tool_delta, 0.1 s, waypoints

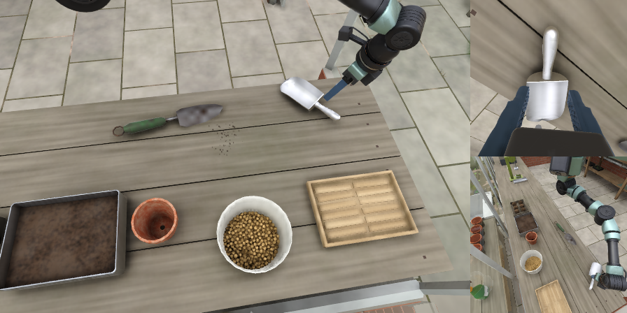R 282 581 488, -19 96 19, -72 0 -70, 44. Camera 693, 2 90 44, 100 -2 0

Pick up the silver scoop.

R499500521500500500500
